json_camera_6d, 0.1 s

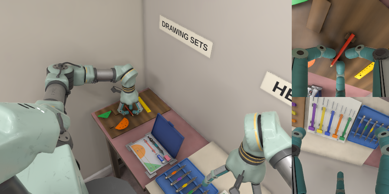R 251 248 630, 2 74 67, -41 -61 68, 142, tips 0 -82 147, 71 41 147, -71 41 147. L -76 76 1138, 2 74 67, -4 -67 74, 22, tips 0 19 132, 17 -9 133, -16 -9 132. Base. Camera 1505, -2 -74 -67
{"right": {"position": [0.251, 0.248, 0.630], "rotation": [-0.913, 0.282, -0.294, -0.407, -0.605, 0.684], "gripper": 0.142, "thumb": [0.000, -0.082, 0.147], "index": [0.071, 0.041, 0.147], "middle": [-0.071, 0.041, 0.147]}, "left": {"position": [-0.076, 0.076, 1.138], "rotation": [-0.999, 0.041, -0.016, -0.039, -0.669, 0.743], "gripper": 0.022, "thumb": [0.000, 0.019, 0.132], "index": [0.017, -0.009, 0.133], "middle": [-0.016, -0.009, 0.132]}, "base": [0.000, 0.000, 0.000]}

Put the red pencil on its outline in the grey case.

{"right": {"position": [0.251, 0.248, 0.630], "rotation": [-0.913, 0.282, -0.294, -0.407, -0.605, 0.684], "gripper": 0.142, "thumb": [0.000, -0.082, 0.147], "index": [0.071, 0.041, 0.147], "middle": [-0.071, 0.041, 0.147]}, "left": {"position": [-0.076, 0.076, 1.138], "rotation": [-0.999, 0.042, -0.016, -0.040, -0.668, 0.743], "gripper": 0.014, "thumb": [0.000, 0.014, 0.133], "index": [0.013, -0.007, 0.133], "middle": [-0.012, -0.007, 0.133]}, "base": [0.000, 0.000, 0.000]}
